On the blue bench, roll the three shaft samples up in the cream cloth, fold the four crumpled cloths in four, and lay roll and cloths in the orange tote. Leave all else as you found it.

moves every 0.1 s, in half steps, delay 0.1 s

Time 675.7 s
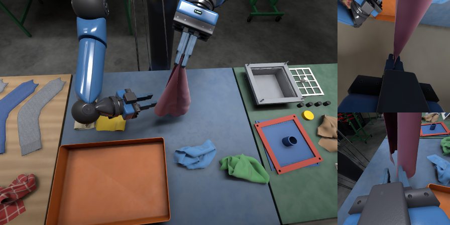C567 R494630317580544540545500411026e446579369 L512574311470547417595514473007e557591421

R505502507500510500504
R506504509500512500500
R506502510498514501503
R506502510500516500500
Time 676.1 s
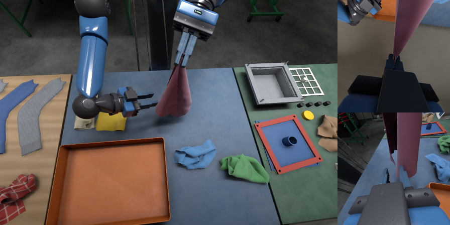C567 R495631318583544534538500407033e446583377 L512574311470547417595514473007e557591421

R508504510500518500500
R508504510500518500500
R509504512500516500503
R511504511500512500500
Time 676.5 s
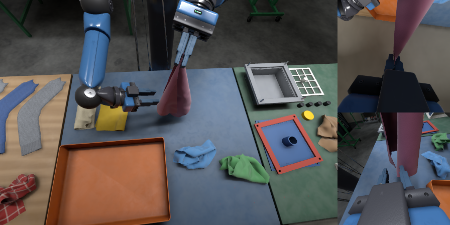C567 R496632320586544524527500404033e445586384 L511574311470547417595514473007e557591421

R516506509499510498500
R517508506
R519510505
R521510504
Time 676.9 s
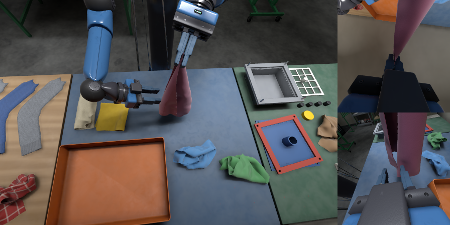C567 R499633322588544517520499402036e446588389 L512574312470547417595514473007e557591421

R519510505
R519510505
R519508505
R517506504
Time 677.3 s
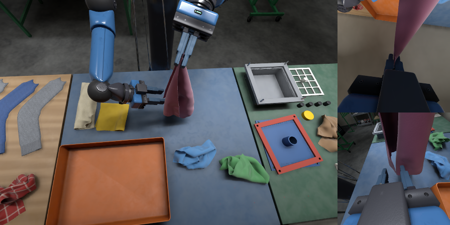C567 R504635323588544517520500402036e447588390 L512574311470547417595514473007e557591421

R512506504
R510504503
R504504500
R502502499
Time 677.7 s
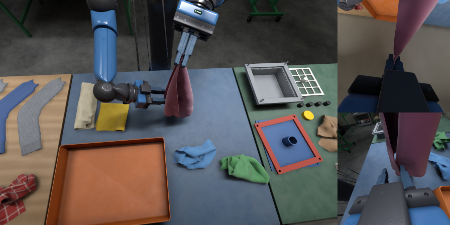C567 R507637324588544517520499402036e448588390 L512574311470547417595514473007e557591421

hold
hold
hold
hold
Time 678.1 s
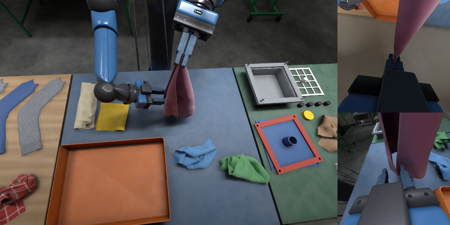C567 R507637324588544517520499402036e448588390 L512574311470547417595514473007e557591421

hold
hold
hold
hold
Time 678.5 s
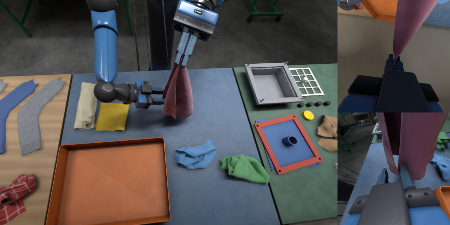C567 R507637324588544517520499402036e448588390 L512574311470547417595514473007e557591421

hold
hold
hold
hold
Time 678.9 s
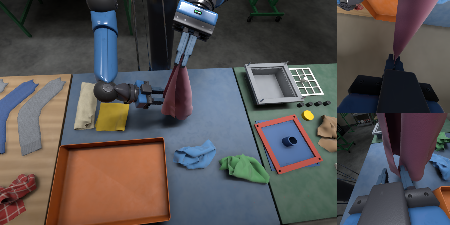C567 R507637324588544517520499402036e448588390 L512574311470547417595514473007e557591421

hold
hold
hold
hold
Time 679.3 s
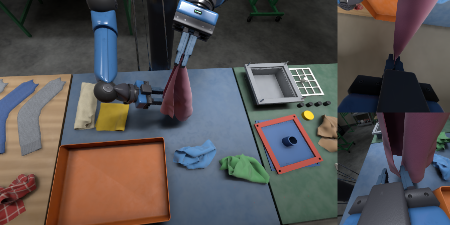C567 R507637324588544517520499402036e448588390 L512574311470547417595514473007e557591421

hold
hold
hold
hold
